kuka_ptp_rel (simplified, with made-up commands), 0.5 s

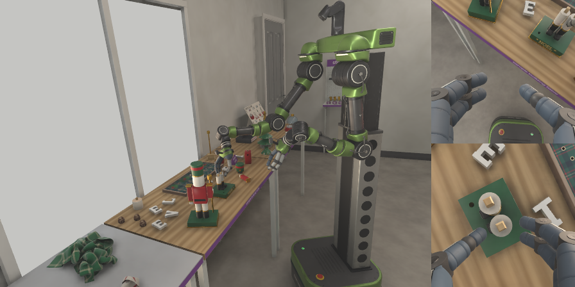R joints -10 34 59 42 -94 57, 689 -26 965, 32 19 -93, 60 -80 5, 42, tips 0 -30 145, 12 29 146, -12 29 147. L joints 8 -16 136 44 -91 81, 457 187 1064, 57 0 -82, 0 -100 0, 42, tips 0 30 145, 12 -29 147, -12 -29 147. Torso joints 741. Base. Camera 790 1430 1597, -5 -95 -30, -99 8 -9

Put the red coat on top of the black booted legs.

R: PTP_REL {A1 9.85, A2 -16.50, A3 28.13, A4 2.31, A5 -4.74, A6 8.85}
R: GRIP(87.2)
R: SET_thumb({thumb_x 0.0, thumb_y -20.0, thumb_z 0.1})
R: SET_index({index_x 0.0, index_y 20.4, index_z 0.1})
R: SET_middle({middle_x 0.0, middle_y 20.6, middle_z 0.3})
L: PTP_REL {A1 0.06, A2 0.07, A3 -0.10, A4 0.04, A5 -0.03, A6 -0.04}
L: GRIP(41.3)
